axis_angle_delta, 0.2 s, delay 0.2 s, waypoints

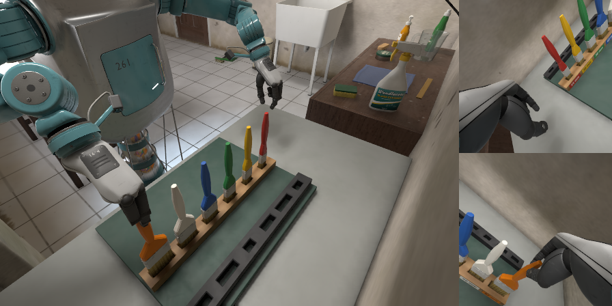R 471 -372 223, 7 -2 -100, 96 -28 7, 0, tips 15 38 123, 16 58 125, 7 45 63. L 501 166 158, 0 0 -100, -92 38 0, 14, tips 15 -26 124, 15 -68 125, 6 -43 74. Base. Camera 714 -502 562, -35 66 -67, 89 45 -3

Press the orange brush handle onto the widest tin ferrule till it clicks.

right position: -0.1 0.1 -1.5; rotation: 0.21 0.92 0.33 0.1; gripper: 0.0; thumb: 0.0 -0.1 0.0; index: 0.0 0.1 0.0; middle: 0.0 0.0 0.0
left position: 0.0 0.0 0.0; gripper: 1.4; thumb: -0.1 0.1 0.0; index: 0.0 0.0 0.0; middle: 0.0 0.0 0.0
base: 0.0 0.0 0.0
